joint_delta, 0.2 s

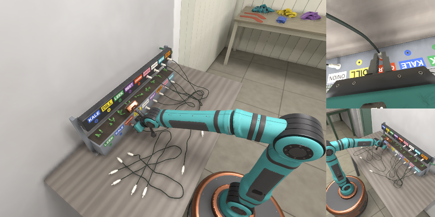R joints -21 -3 117 -7 24 9, 706 229 50, 65 19 -74, -29 96 0, 12. Camera 128 497 833, 53 -45 -72, -66 -75 -2

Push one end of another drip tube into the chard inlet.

R499507494493502505489
